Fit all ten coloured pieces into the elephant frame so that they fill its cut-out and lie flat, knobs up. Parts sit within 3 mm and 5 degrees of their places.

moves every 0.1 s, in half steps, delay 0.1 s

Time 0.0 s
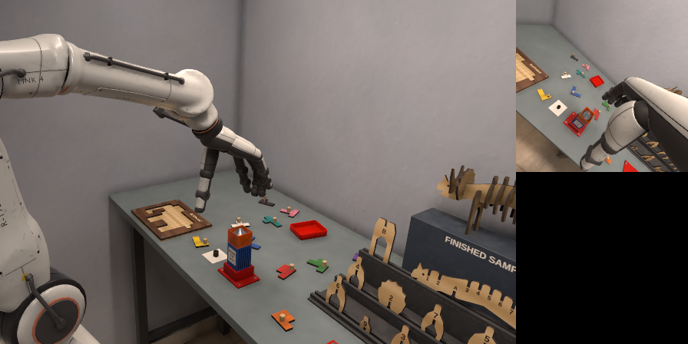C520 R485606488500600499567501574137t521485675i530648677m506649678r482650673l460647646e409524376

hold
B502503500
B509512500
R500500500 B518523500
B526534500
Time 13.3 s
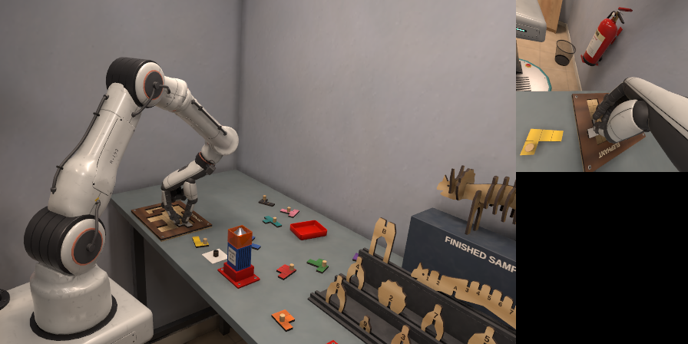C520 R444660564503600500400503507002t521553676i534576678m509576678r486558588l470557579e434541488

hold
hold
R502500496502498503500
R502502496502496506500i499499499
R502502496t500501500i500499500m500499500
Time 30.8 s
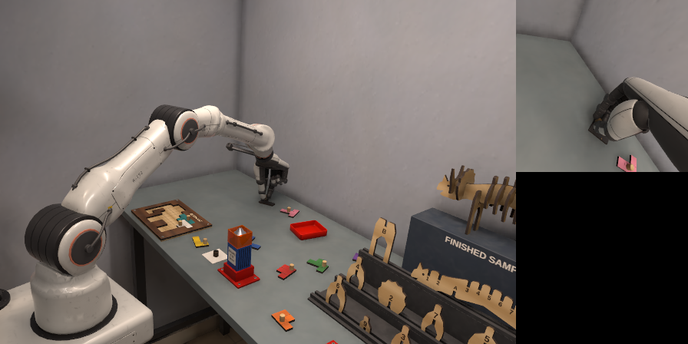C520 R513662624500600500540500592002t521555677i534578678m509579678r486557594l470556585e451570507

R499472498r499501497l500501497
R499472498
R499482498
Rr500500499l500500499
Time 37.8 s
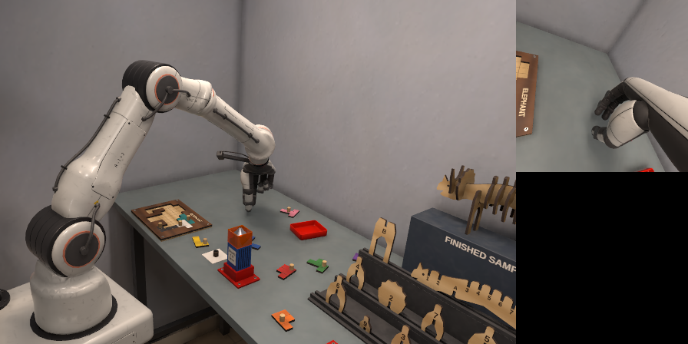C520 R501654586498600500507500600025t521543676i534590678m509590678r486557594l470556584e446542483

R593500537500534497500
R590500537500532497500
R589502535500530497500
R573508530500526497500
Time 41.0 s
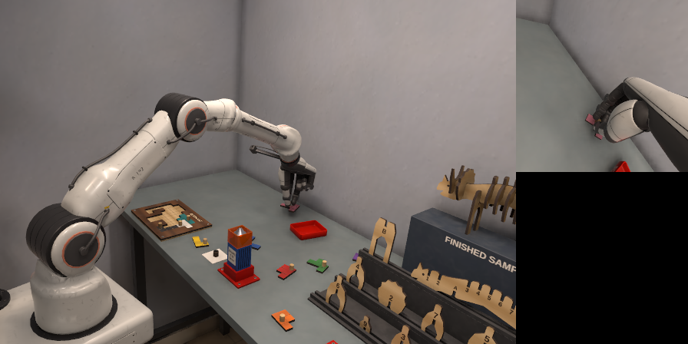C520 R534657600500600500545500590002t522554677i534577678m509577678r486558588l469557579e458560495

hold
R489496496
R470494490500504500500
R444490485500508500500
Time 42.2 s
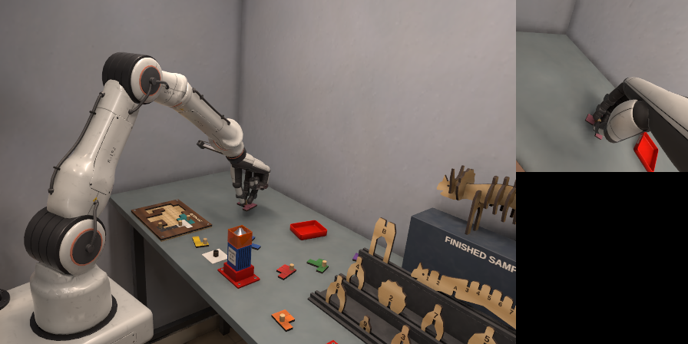C520 R492653592502600499558499581002t522554677i534577678m509577678r486558588l469557579e434538484

R392490483498498501500
R394490479
R394492475496502501500
R396494468496508501500
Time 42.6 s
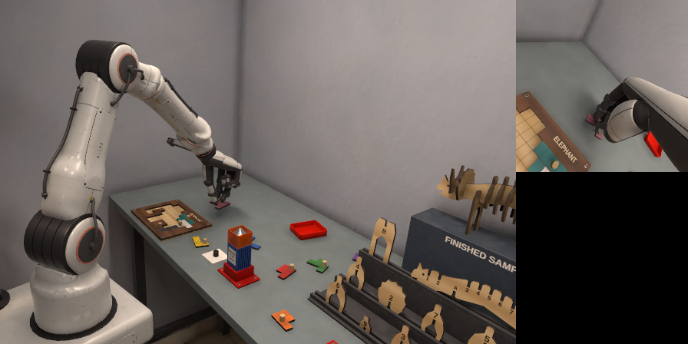C520 R469651588502600499558499581002t522554677i534577678m509577678r486558588l469557579e423532477

R398498461498514501500
R402502453498518501500
R406508445498522501500
R419516446498524501500
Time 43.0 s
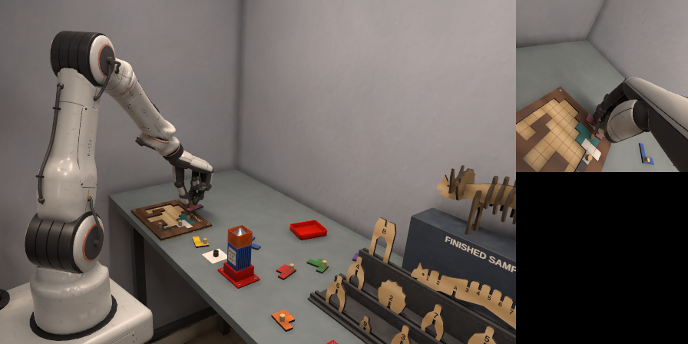C520 R447651579503600499567499574002t522554677i534577678m509577678r486558588l469557579e415527469

R434524449498524501500
R453528461497520500500
R471530472496514501500
R486524485497508502500
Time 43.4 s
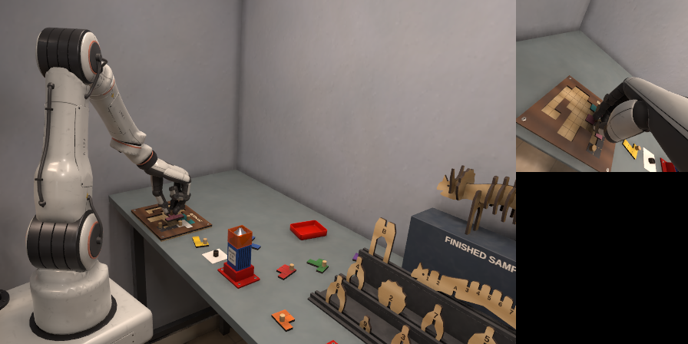C520 R435656570503600499578498563002t522554677i534577678m509577678r486558588l469557579e410526466

hold
R500500497
hold
hold
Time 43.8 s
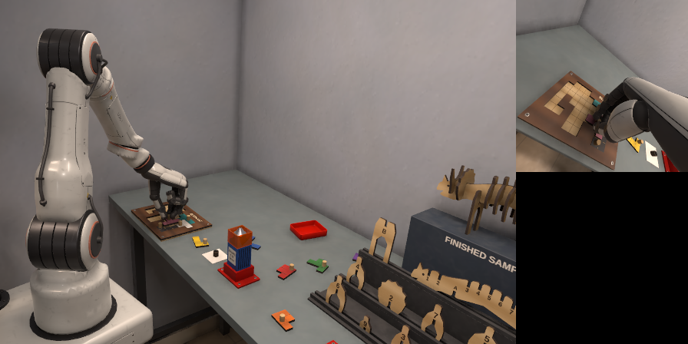C520 R434658569502600497579500561002t522554677i534577678m509577678r486558588l469557579e409526467

R500500497
R500502497
R502504499
R502504499
R500504497
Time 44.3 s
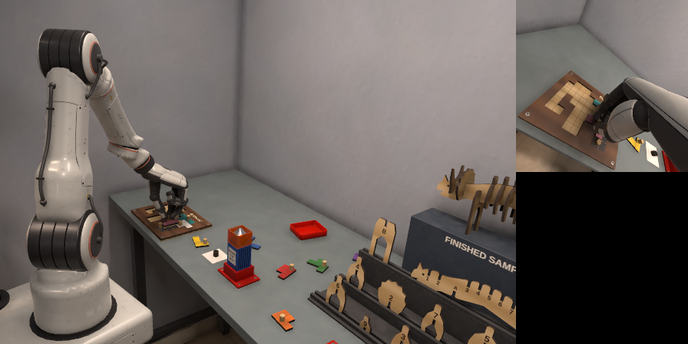C520 R433659569502600497579500561002t522554677i534577678m509577678r486558588l469557579e409527468

R500504497
hold
hold
hold
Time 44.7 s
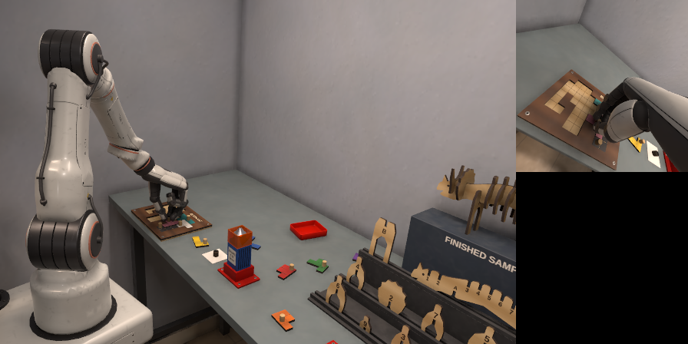C520 R434660569502600497579500561002t522554677i534577678m509577678r486558588l469557579e409527468

R502500496500498500500
R501502494t500503500i500499500
R501502494501500502500t500501500m500499500
R500500497t500499500i500501500m500501500
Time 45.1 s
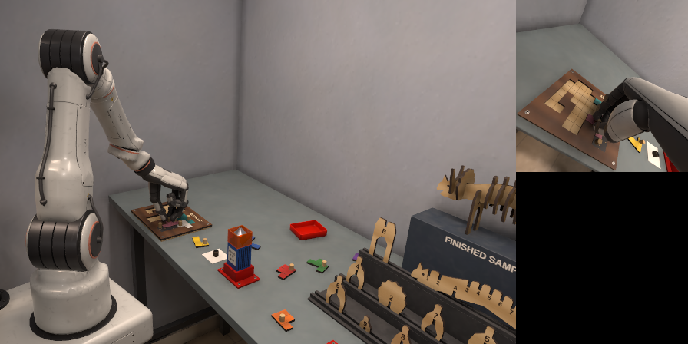C520 R434660568502600497579500562002t522553677i534577678m509577678r486558588l469557579e409527468

Rt500498500m500501500
Rt500498500i500502500m500502500
R500490497t500497500i500503500m500503500
R500480497t500494500i500508500m500508500r500500501l500500501
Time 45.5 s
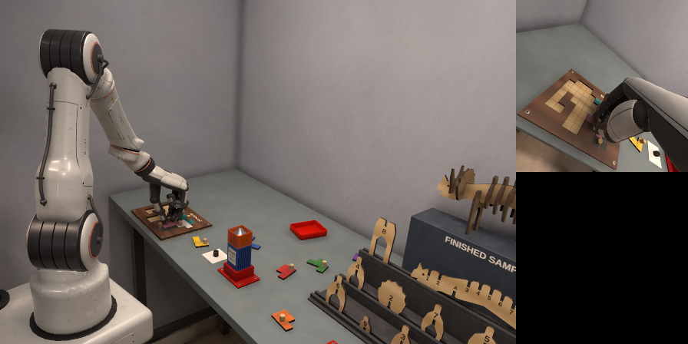C520 R434661568501600498579500561005t521552677i534578678m509578678r486558588l469557579e409527468

R502474499t500491500i500511500m500511500r500500503l500500502
R502472493500502500500t500494500i500508500l500500502
R511470472500512500500m500504500r500500503l500500502
R522472443500522500500r500500503l501500502
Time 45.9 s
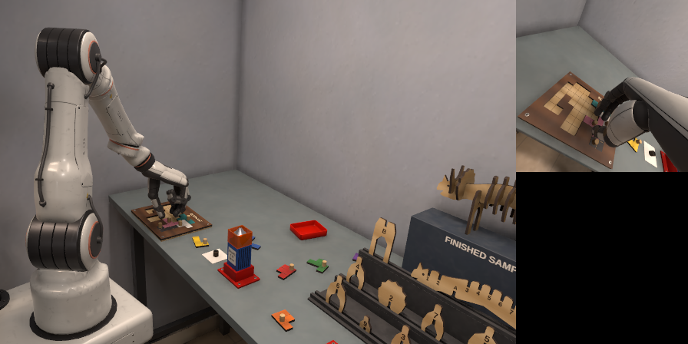C520 R434657568501600498579500561022t521545677i534588678m509587678r486558590l469557581e409526465

R531470422500530500500
R536468405500536500500r500499502l501499501
R538466401500538500500l500499501
R540466400499538498500l500499501
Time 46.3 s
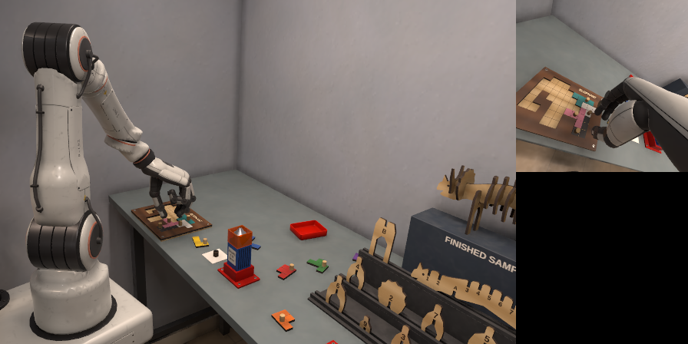C520 R440649553501600498590500543025t521543677i534590678m509589678r486557593l470557583e409523452

R540466400497538500500
R543466400497540500500
R544466402497538500500
R545468401496538498500
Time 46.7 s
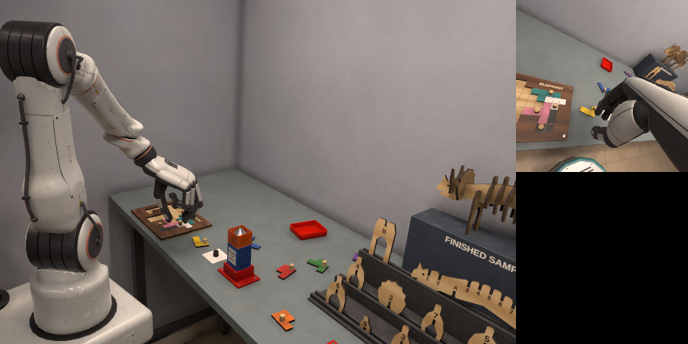C520 R448642532501600499599500515025t521543677i534590678m509589678r486557594l470556584e408523434

R548470401496540498500
R552474403497540500500
R553478405497538500500
R558480404496538498500
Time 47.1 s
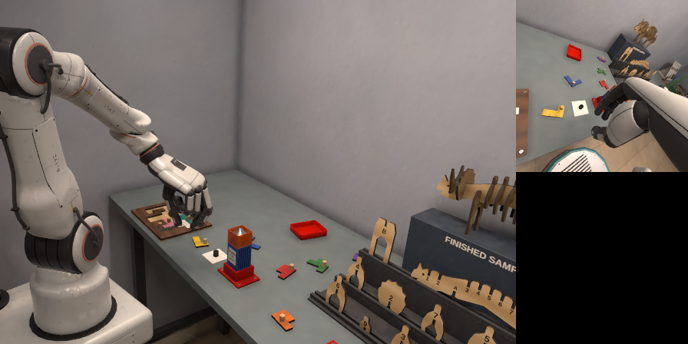C520 R457636514500600499600500491025t521543677i534590678m509589678r486557594l470556584e404525420

R563486407498538497500
R569492408498540497500
R572498413496540498500
R575504416496538498500
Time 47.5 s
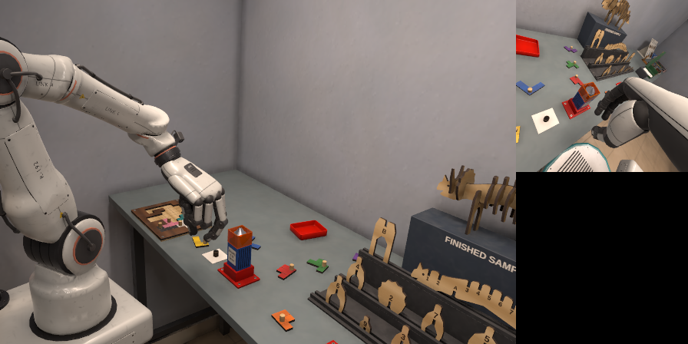C520 R470632493500600500593500463025t521543677i534590678m509589678r486557594l470556584e396527415

R580512420498536497500
R583518425498534497500
R587524429496530495500
R587530437496526495500
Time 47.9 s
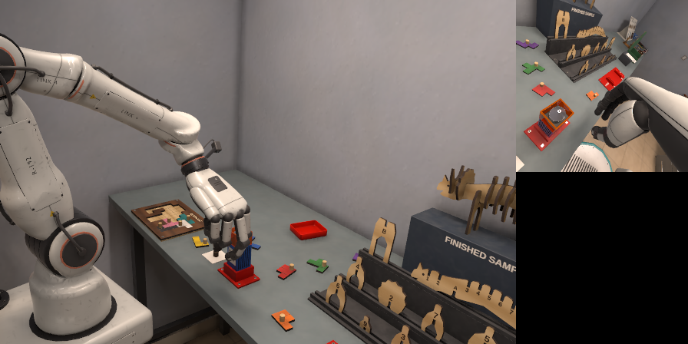C520 R488634474499600500578501437025t521543677i534590678m509589678r486557594l470556584e394525425

R590536440498524497500
R591538444498522497500
R590538447496516495500
R587540449496512495500
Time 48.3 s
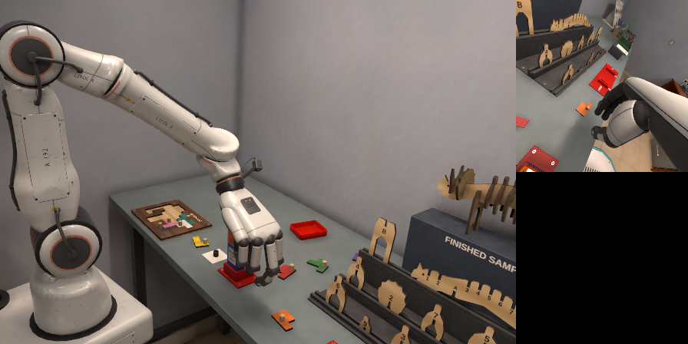C520 R504641463498600500567501425025t521543677i534590678m509589678r486557594l470556584e406522439

R560554467
R528566484
R506562495
R500546500
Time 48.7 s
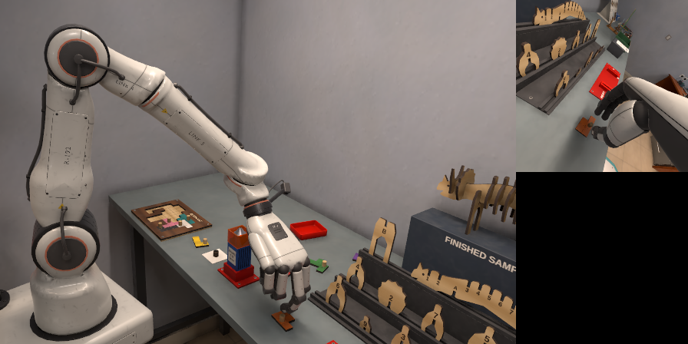C520 R520653454499600500561501421025t521543677i534590678m509589678r486557594l470556584e422524446

R498526501
hold
hold
hold
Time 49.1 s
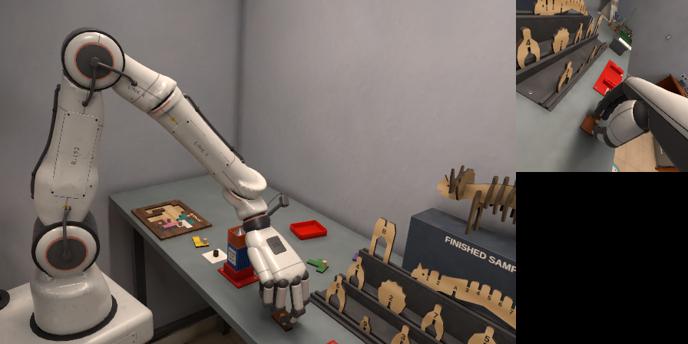C520 R520660454500600499561499421025t521543677i534590678m509589678r486557594l470556584e426524448

hold
R500500500
hold
R500500500
R500500500
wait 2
R498506501
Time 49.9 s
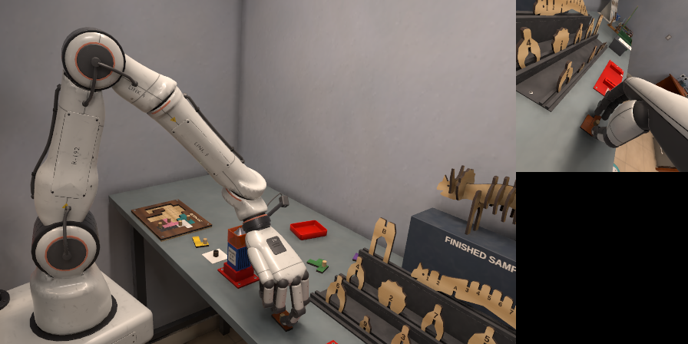C520 R520660454500600499561499421025t521543677i534590678m509589678r486557594l470556584e427524448

R498512501503502500500t500504500i500496500m500497500
Rt500506500i500494500m500495500
R500502500500500500500t500506500i500493500m500495500
Rt500506500i500493500m500495500
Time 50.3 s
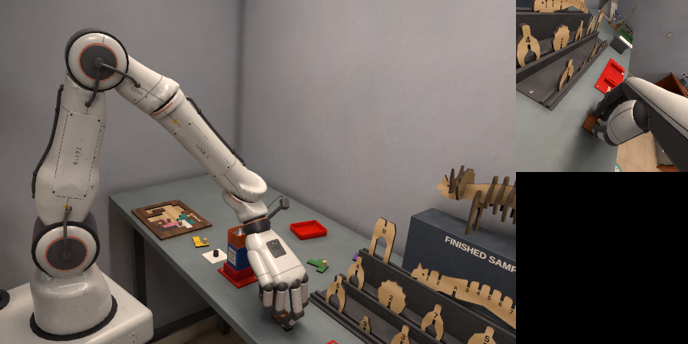C520 R520662455500600500561500420017t521548677i534585679m509586678r486557594l470556584e428525449

Rt500505500i500493500m500495500
Rt500505500i500493500m500495500
Rt500505500i500493500m500495500
Rt500506500i499495499m500495500
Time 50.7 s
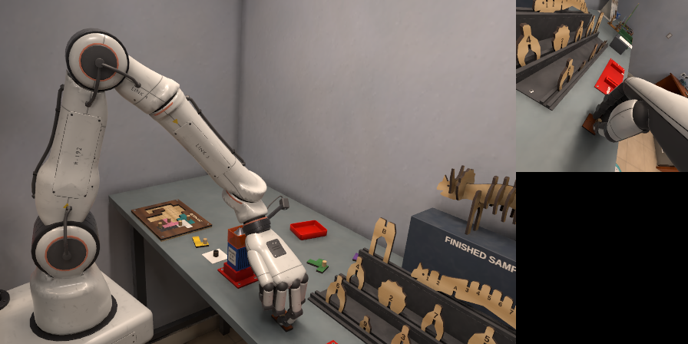C520 R520662455500600500561500421004t522553677i534577679m509580678r486557594l470556584e428525449

Rt500503499m500499499
Rt500504498m500499498r499501497l501500498
R497498500r500500496l501500497
R497490500r500500496l501501496
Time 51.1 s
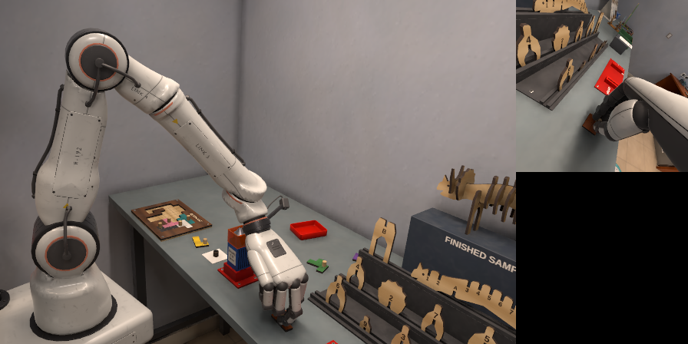C520 R520662455500600500561500421001t521554677i534575679m509579678r486557593l470556584e428525449

R499480498r500501497l500501497
R500474500
R500474500
R500482500r500501498
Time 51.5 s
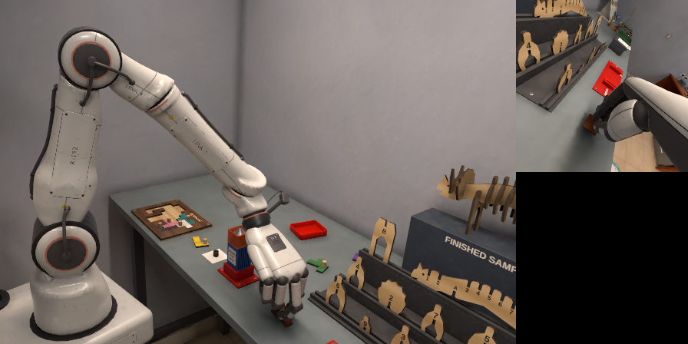C520 R520658455500600500561500421001t521555677i534575679m509579678r486558589l470557580e425524448

hold
hold
R499474498
R500450503
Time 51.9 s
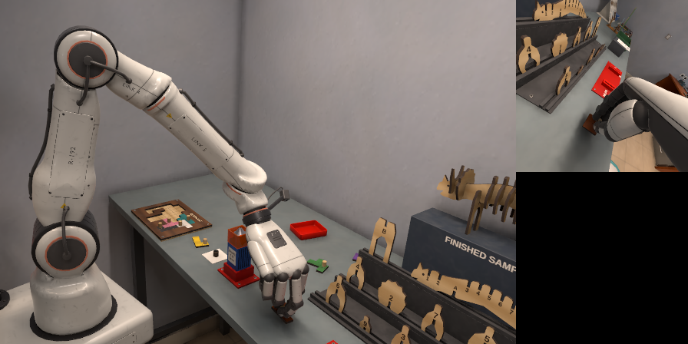C520 R520656455500600500561500421001t521555677i534575679m509579678r486559587l470557579e424524447

R499444518
R499460541501498502500
R504482572501494502500
R508506594501488502500
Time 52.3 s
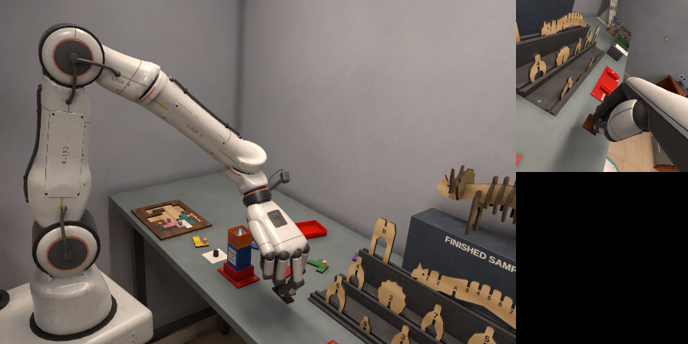C520 R520645461500600500561500421001t521555677i534575679m509579678r486559587l470557579e419523445

R512516606501482502500
R512516606503478500500
R513516603503474500500
R508514604503470500500
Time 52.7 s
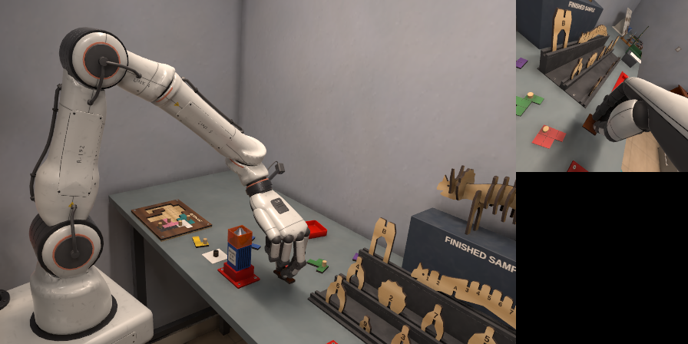C520 R522649483500600500572500430001t521555677i534575679m509579678r486559587l470557579e426525452

R502512606504466499500
R491512604504464499500
R480510603504462499500
R467506600504462499500
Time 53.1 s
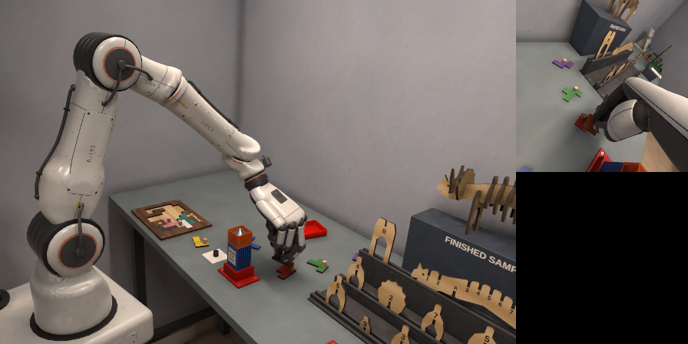C520 R522652506499600500587501450001t521555677i534575679m509579678r486559587l470557579e429527459

R454502592504464499500
R442500589504464499500
R431498582506466501500
R424494575506468501500
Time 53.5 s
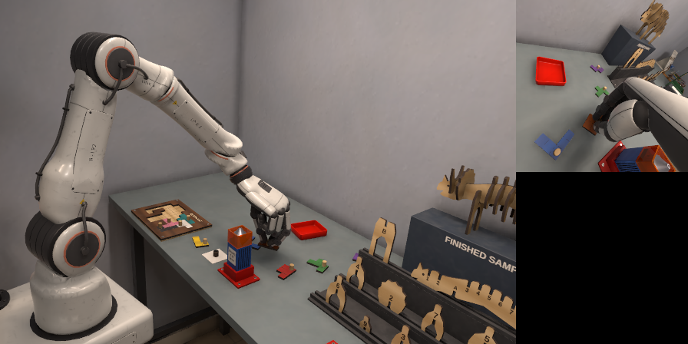C520 R511652526500600501597500474001t521555677i534575679m509579678r486559587l470557579e427527463

R416494568503470500500
R413494563503472500500
R412494556504474502500
R407492553504474502500
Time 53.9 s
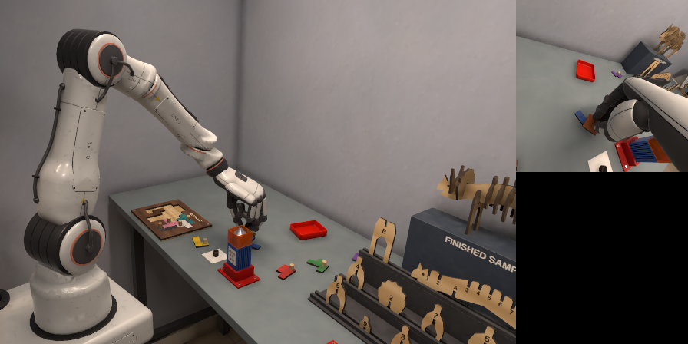C520 R496652539500600502600500493001t521555677i534575679m509579678r486559587l470557579e421526462

R406492548502474503500
R405492547501474502500
R405494544501472502500
R403496543502472503500
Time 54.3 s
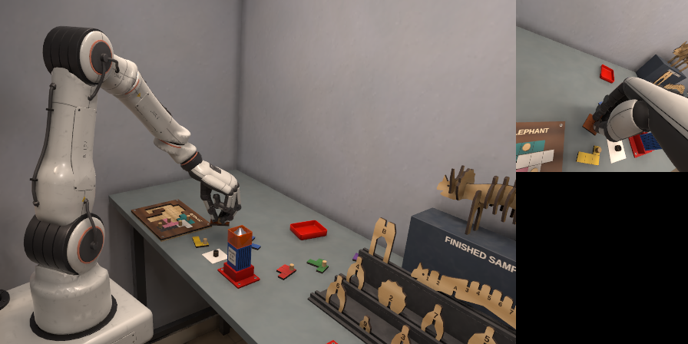C520 R473650552500600503599499514001t521555677i534575679m509579678r486559587l470557579e416525461

R404496542502472503500
R403498541503470500500
R402502539503468500500
R402506539502466503500
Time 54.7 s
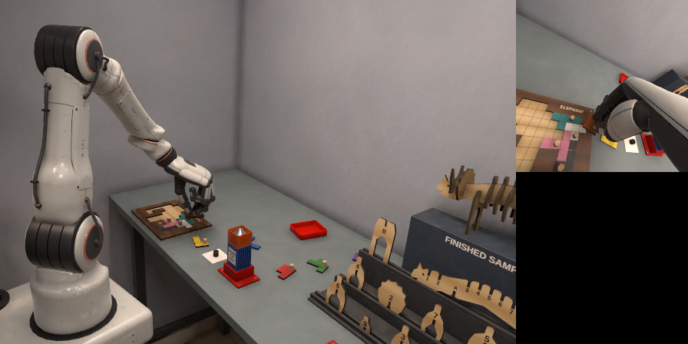C520 R453649561501600504594498535001t521555677i534575679m509579678r486559587l470557579e412524460

R403510541501464502500
R407514540501464502500
R418522534502468503500
R436526528502472503500
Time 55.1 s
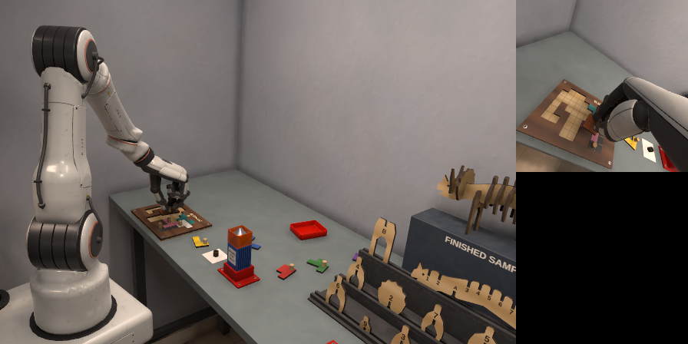C520 R434652569500600504583498555001t521555677i534575679m509579678r486559587l470557579e409525462

R456530518501480502500
R477528510503488500500
R490518503
hold
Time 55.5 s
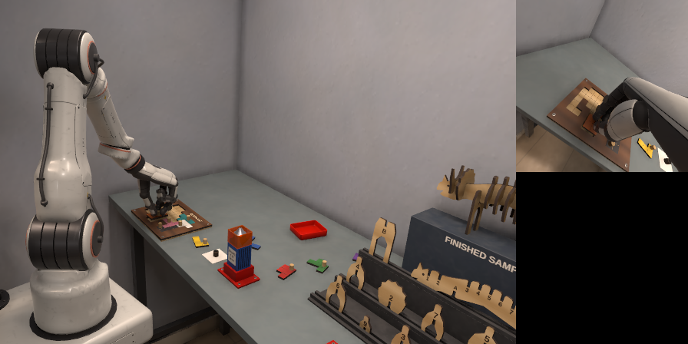C520 R423659574500600504574497568001t521555677i534575679m509579678r486559587l470557579e407526467

hold
hold
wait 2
R502498496
hold
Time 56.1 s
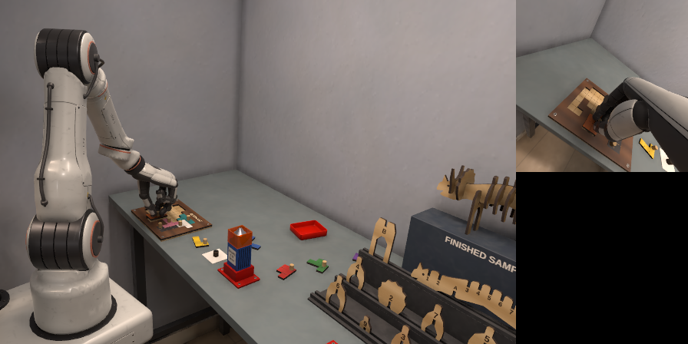C520 R423659574499600505574497568001t521555677i534575679m509579678r486559587l470557579e407526467

R503498498
hold
hold
R500500497501500502500
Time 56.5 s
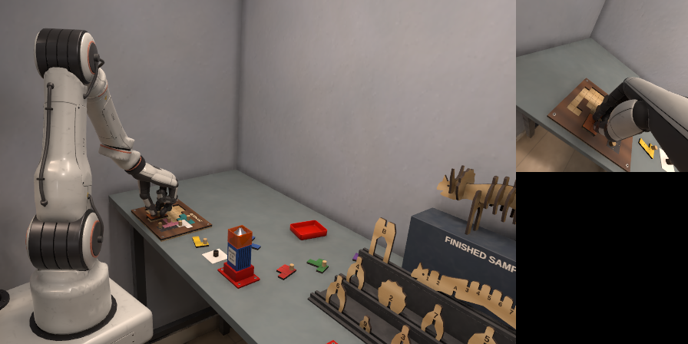C520 R424659574499600505574497568001t521555677i534575679m509579678r486559587l470557579e408526467

R500504497
R500504497
R500504497
R500504497t502504499m500498500
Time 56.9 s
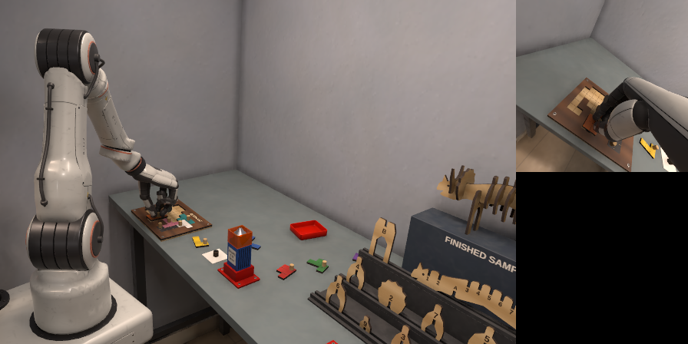C520 R424659574498600505574498568001t521555677i534575679m509579678r486559587l470557579e408526467

R502504499
R502502499
hold
hold
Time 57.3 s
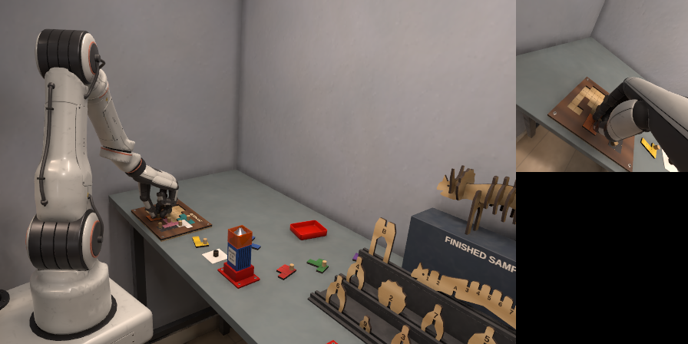C520 R424660574498600505574498568001t522555677i534575679m509579678r486559587l470557579e408527468

R498500497499500496500
R496502495500498493500
R496502495501498494500
Rt500503499i500499499m500499499
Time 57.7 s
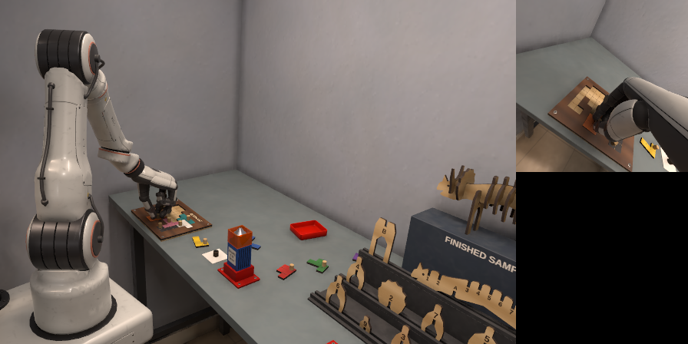C520 R423661573500600505573496568001t522555677i534575679m509579678r486559587l470557579e407527469

Rt500501500i500499500m500499500
R502500499t500499500i499500500m500501500
Rt500498500i500501500m500501500
R500498497t500498500i500502500m500502500
